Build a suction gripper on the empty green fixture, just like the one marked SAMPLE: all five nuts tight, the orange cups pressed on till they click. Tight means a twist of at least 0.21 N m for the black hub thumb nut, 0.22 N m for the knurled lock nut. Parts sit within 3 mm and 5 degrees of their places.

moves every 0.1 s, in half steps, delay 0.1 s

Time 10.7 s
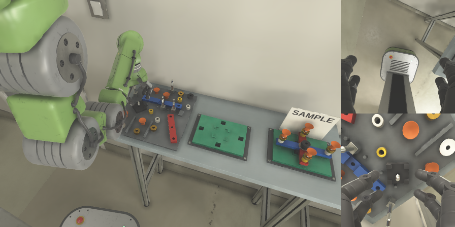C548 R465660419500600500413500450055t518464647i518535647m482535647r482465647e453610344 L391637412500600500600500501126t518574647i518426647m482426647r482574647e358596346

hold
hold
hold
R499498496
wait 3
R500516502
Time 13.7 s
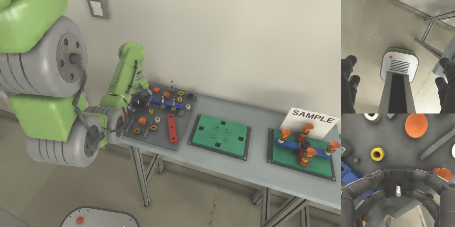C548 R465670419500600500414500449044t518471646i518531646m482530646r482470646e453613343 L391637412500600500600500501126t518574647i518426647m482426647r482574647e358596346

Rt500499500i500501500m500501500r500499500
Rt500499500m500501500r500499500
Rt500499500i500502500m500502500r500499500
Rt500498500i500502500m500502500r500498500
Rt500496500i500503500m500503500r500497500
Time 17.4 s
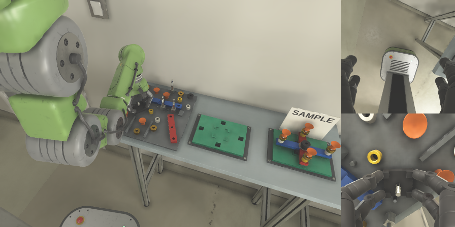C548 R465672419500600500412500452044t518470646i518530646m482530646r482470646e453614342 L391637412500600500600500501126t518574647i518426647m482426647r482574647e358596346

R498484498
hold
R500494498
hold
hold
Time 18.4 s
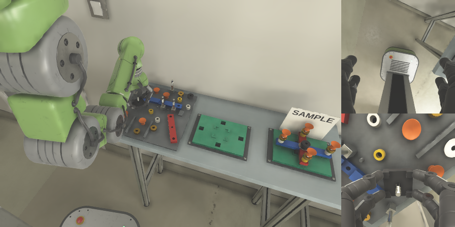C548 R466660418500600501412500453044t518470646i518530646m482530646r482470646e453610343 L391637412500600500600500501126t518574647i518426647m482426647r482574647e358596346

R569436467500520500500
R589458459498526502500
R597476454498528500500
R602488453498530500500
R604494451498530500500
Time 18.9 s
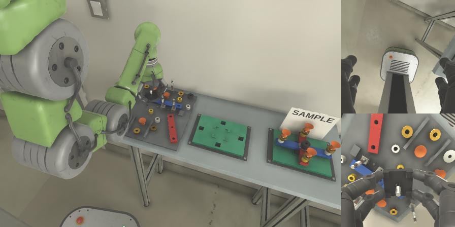C548 R483648411499600501405500469044t518470646i518530646m482530646r482470646e457606340 L391637412500600500600500501126t518574647i518426647m482426647r482574647e358596346

R602494451500532500500
R602494451500530498500
R600496453498530498500
R600496453498530498500
R602494453498530498500
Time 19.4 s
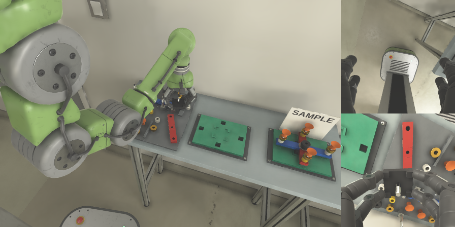C548 R509647399499600501400499495044t518470646i518530646m482530646r482470646e465605339 L391637412500600500600500501126t518574647i518426647m482426647r482574647e358596346

R602494453500530498500
R600498453500530498500e550488505
R598506452500530498500e550488503
R591524455500528498500
R580544459500524498500
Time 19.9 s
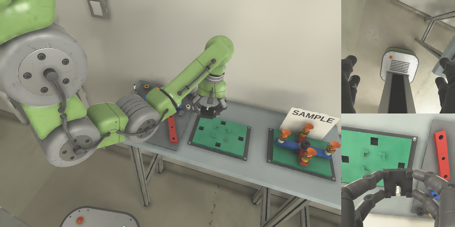C548 R536648387499600501403499522044t518470646i518530646m482530646r482470646e477603340 L391637412500600500600500501126t518574647i518426647m482426647r482574647e358596346

R555564473498518498500
R527576486
R507566495500504498500
R498544498
R496520499
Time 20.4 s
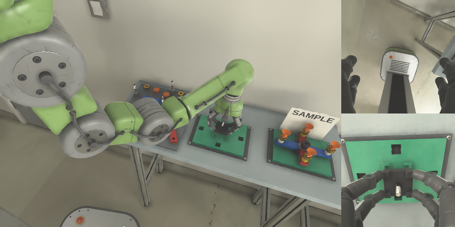C548 R549664381499600500406499535044t518470646i518530646m482530646r482470646e484607340 L391637412500600500600500501126t518574647i518426647m482426647r482574647e358596346

hold
hold
R498498498
R500500500500500498500
R502502500
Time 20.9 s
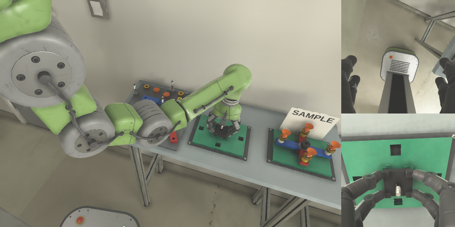C548 R549667381500600500407500535044t518470646i518530646m482530646r482470646e484608339 L391637412500600500600500501126t518574647i518426647m482426647r482574647e358596346

R504504503503500496500
R502506500
R498506498
hold
R498502498
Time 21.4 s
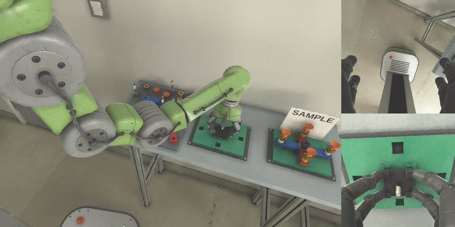C548 R550668381501600501407501536044t518470646i518530646m482530646r482470646e483609339 L391637412500600500600500501126t518574647i518426647m482426647r482574647e358596346

R498504500
R498504500
hold
R496502497
hold
hold
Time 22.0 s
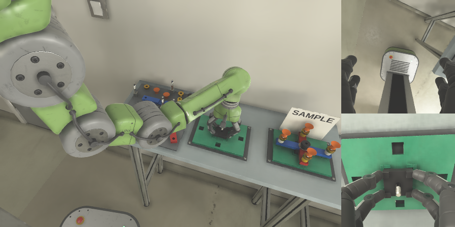C548 R550669381502600501407501535044t518470646i518530646m482530646r482470646e483609339 L391637412500600500600500501126t518574647i518426647m482426647r482574647e358596346

R496498499500500502500
R496496499499500504500
hold
R500498498
R498500498
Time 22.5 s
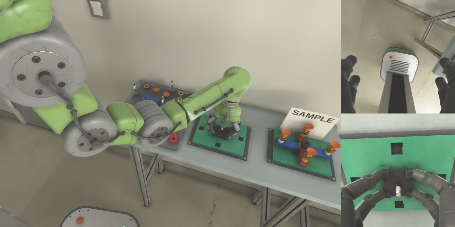C548 R549669381500600500406500535044t518470646i518530646m482530646r482470646e484609340 L391637412500600500600500501126t518574647i518426647m482426647r482574647e358596346

R498502498
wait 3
R498500500
Rt500517495i500475492m500475492r500524492
Rt500506498i500491498m500491498r500509498
Rt500499500i500501500m500501500r500499500
Rt500499500i500501500m500501500r500499500
Rt500498500i500501500m500501500r500499500
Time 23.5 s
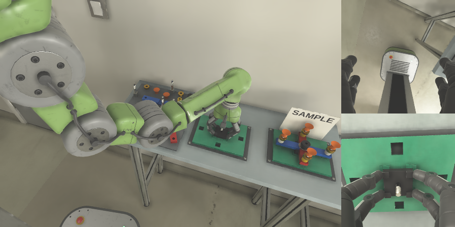C548 R549670381500600501406500535048t518468646i518532646m482533646r482468646e484609340 L391637412500600500600500501126t518574647i518426647m482426647r482574647e358596346

Rt500498500i500502500m500502500r500498500
Rt500496500i500504500m500504500r500496500
Ri500504500m500504500r500495500
Rr500497500
R498498498m500501500
R498496498
R496482499
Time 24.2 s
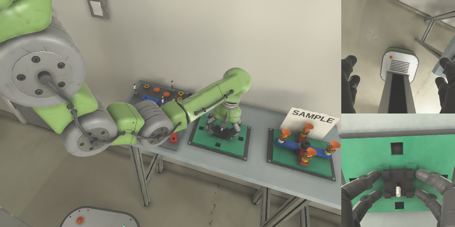C548 R549670381500600501406500535056t518464646i518536646m482536646r482464646e484609340 L391637412500600500600500501126t518574647i518426647m482426647r482574647e358596346

R494464501
R482444509500498500500
R468432519t500502500i500497500m500497500r500502500
R447436533498494500500t500508500i500492500m500492500r500508500
R429448546498492500500t500512500i500488500m500488500r500512500
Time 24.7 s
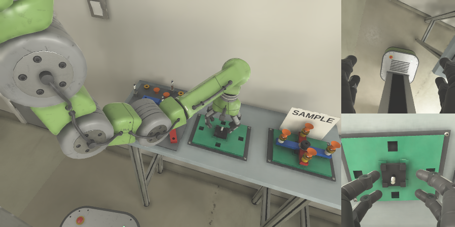C548 R545658384501600501406500535054t518465646i518535646m482535646r482465646e481606341 L391637412500600500600500501126t518574647i518426647m482426647r482574647e358596346

R415464556500492502500t500511500i500488500m500488500r500512500
R410474559500492502500t500502500i500496500m500496500r500504500
R410482559500492502500t500509497i500486496m500486496r500514496
R410486559500492502500t500503500i500497500m500497500r500503500
R411486557500492502500t500507498i500489497m500489497r500510497
